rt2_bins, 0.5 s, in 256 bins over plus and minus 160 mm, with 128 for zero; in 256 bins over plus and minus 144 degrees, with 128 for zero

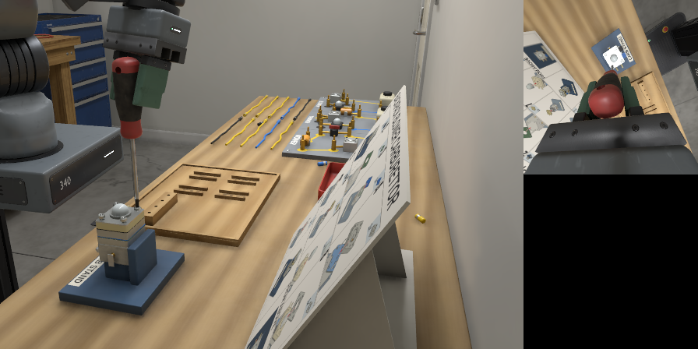R 427 -240 1083, -14 -27 -95, -91 41 2, 33. Base. Camera 707 -832 1221, -18 92 -36, 98 20 1

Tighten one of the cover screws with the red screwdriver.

0 131 120 128 128 128 73 255 128 128 128
